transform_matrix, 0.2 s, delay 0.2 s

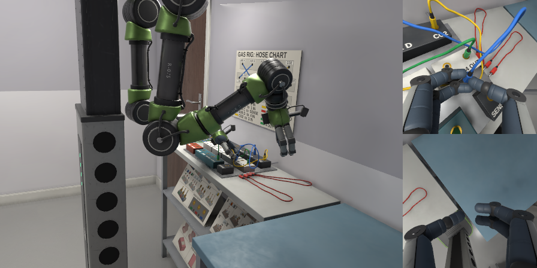R 357 -341 1063, 12 -31 -94, -48 -85 22, 16, tips 0 -17 130, 12 16 131, -12 16 130. L 457 90 907, 43 -56 -71, -65 -74 19, 0, tips 0 6 128, 12 -13 133, -12 -1 128. Base. Camera -235 -1015 1334, 41 88 -24, 91 -42 3
right matrix: 0.866 -0.485 0.121 0.357 -0.431 -0.848 -0.308 -0.341 0.252 0.215 -0.944 1.063; gripper: 0.016; thumb: 0.000 -0.017 0.130; index: 0.012 0.016 0.131; middle: -0.012 0.016 0.130
left matrix: 0.631 -0.645 0.431 0.457 -0.376 -0.740 -0.558 0.090 0.679 0.190 -0.709 0.907; gripper: 0.000; thumb: 0.000 0.006 0.128; index: 0.012 -0.013 0.133; middle: -0.012 -0.001 0.128
base: 0.000 0.000 0.000

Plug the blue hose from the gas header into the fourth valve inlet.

right middle: -0.012 0.015 0.130
left matrix: 0.630 -0.646 0.431 0.467 -0.376 -0.740 -0.559 0.089 0.680 0.190 -0.708 0.909; thumb: 0.000 -0.002 0.123; index: 0.012 -0.001 0.127; middle: -0.012 0.001 0.126
